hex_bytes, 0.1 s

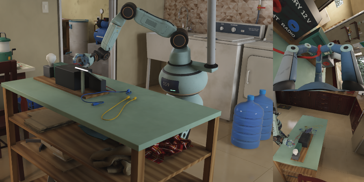R -393 464 2127, -69 19 -70, -69 -45 56, 8, tips 0 -11 132, 13 7 131, -9 6 131. Base. Camera 565, 1 28 96, 100 -3 0

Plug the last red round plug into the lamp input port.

7238B5801800800800FF980080D7F37E67F37F381A7F37E6800800800
